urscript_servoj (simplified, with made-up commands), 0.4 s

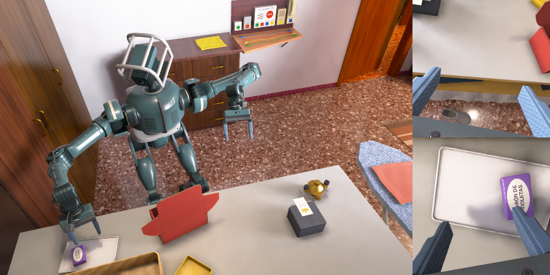R joints 87 59 -68 71 81 -96 7, 556 -450 882, 21 1 -98, 6 -100 0, 73. L joints 147 71 -121 124 93 -61 36, 461 247 1010, 67 -24 -70, -34 -94 1, 95. Torso joints 225. Base. Camera 1257 -236 1836, -69 29 -66, 42 91 -5
right: servoj([1.5166, 1.0247, -1.1893, 1.2308, 1.4051, -1.6680, 0.1147])
right: rq_move(85)
left: servoj([2.5612, 1.2313, -2.1046, 2.1666, 1.6182, -1.0729, 0.6259])
left: rq_move(35)
set_torso([0.225])
set_base([0.000, 0.000, 0.0000])

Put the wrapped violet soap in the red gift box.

right: servoj([1.5121, 1.0733, -1.2016, 1.1424, 1.4118, -1.6370, -0.0167])
left: servoj([2.5620, 1.2309, -2.1040, 2.1651, 1.6197, -1.0740, 0.6249])
set_base([0.000, 0.000, 0.0001])
